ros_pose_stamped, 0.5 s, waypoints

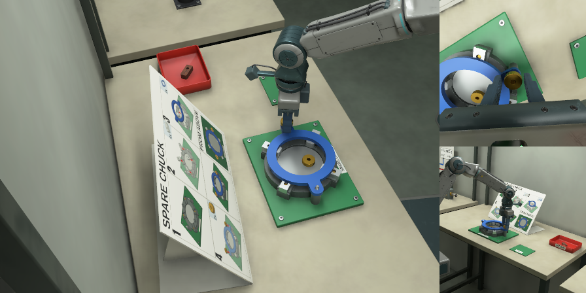R 609 -34 81, 0 1 -100, -20 -98 -1, 38. Base. Camera 782 741 938, 0 -64 -77, -100 8 -6
pose: {position: {x: 0.6089, y: -0.0341, z: 0.0815}, orientation: {x: -0.995, y: 0.103, z: 0.000, w: 0.005}}
gripper: {position: 0.0383}
base: {forward: 0.0000, left: 0.0000, turn_left: 0.000}

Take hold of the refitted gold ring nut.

pose: {position: {x: 0.6088, y: -0.0344, z: 0.0809}, orientation: {x: -0.926, y: -0.377, z: -0.001, w: 0.003}}
base: {forward: 0.0002, left: 0.0000, turn_left: 0.000}
